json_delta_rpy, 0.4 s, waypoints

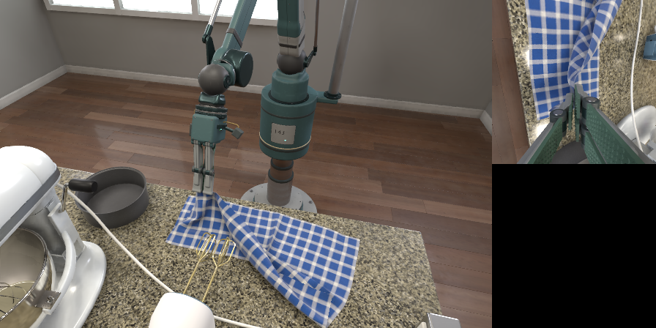R 860 -151 112, 45 -2 -90, 89 -4 45, 2. Camera 1460 120 723, -75 -18 -63, -24 97 0

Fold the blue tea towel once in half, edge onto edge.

{"arm": {"position": {"x": -0.9, "y": -31.3, "z": 9.8}, "rotation": {"roll": -0.5, "pitch": -3.3, "yaw": -1.1}, "grip": 0.00}}
